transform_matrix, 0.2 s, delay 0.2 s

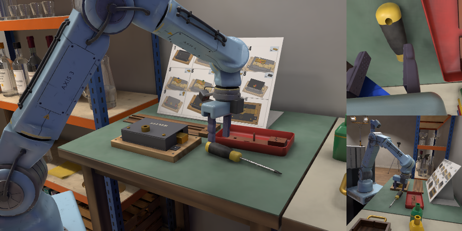R 562 -44 60, -11 -4 -99, 94 34 -11, 50. Base. Camera 124 -684 375, 40 86 -32, 90 -44 -7
matrix: -0.338 0.935 -0.105 0.562 0.941 0.335 -0.040 -0.044 -0.002 -0.112 -0.994 0.060; gripper: 0.050
base: 0.000 0.000 0.000

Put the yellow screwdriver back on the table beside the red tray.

matrix: -0.337 0.941 -0.021 0.534 0.941 0.337 -0.011 -0.060 -0.004 -0.023 -1.000 0.147; gripper: 0.072
